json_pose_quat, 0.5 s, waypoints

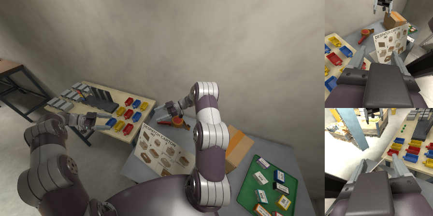R 507 -121 362, 6 93 -37, 100 -6 0, 76. L 525 175 367, -6 -92 -38, -100 7 0, 75. Base. Camera 22 -22 956, 66 -18 -73, -26 -97 0
{"right": {"position": [0.507, -0.121, 0.362], "rotation": [0.384, -0.605, -0.566, -0.408], "gripper": 0.076}, "left": {"position": [0.525, 0.175, 0.367], "rotation": [0.407, 0.566, -0.607, 0.381], "gripper": 0.075}, "base": [0.000, 0.000, 0.000]}

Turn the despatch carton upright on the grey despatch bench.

{"right": {"position": [0.508, -0.121, 0.362]}, "left": {"position": [0.525, 0.175, 0.366], "rotation": [0.407, 0.567, -0.606, 0.382]}, "base": [-0.025, -0.014, -0.221]}
